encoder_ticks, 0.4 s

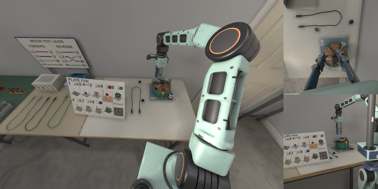R joints 3 46 42 77 -31 69 102, 574 212 205, 0 0 -100, 88 48 -1, 44. Torso joints 443. Base. Camera -9 158 710, 59 19 -79, 30 -95 0
2085,2574,2521,2920,1696,2832,3207,44,443,0,0,2048

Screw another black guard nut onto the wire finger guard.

2124,2598,2632,3009,1603,2804,2732,44,442,0,0,2048
